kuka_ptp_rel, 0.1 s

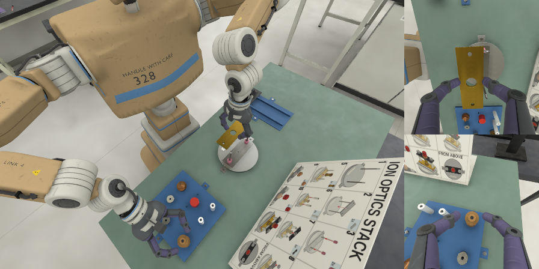R joints 114 47 -125 107 -34 -17 -145, 548 -261 93, 63 23 -75, 34 -94 0, 41, tips 0 -29 146, 0 28 147. L joints 120 0 -111 84 -72 30 3, 406 73 126, 0 0 -100, 99 16 0, 39, tips 0 28 145, 0 -28 146. Torso joints 424. Base. Camera 621 -205 663, -44 30 -85, 63 78 -5

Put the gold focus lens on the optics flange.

L: PTP_REL {A1 -0.10, A2 -0.52, A3 -0.94, A4 -2.06, A5 0.09, A6 0.73, A7 -1.61}
L: GRIP(24.1)
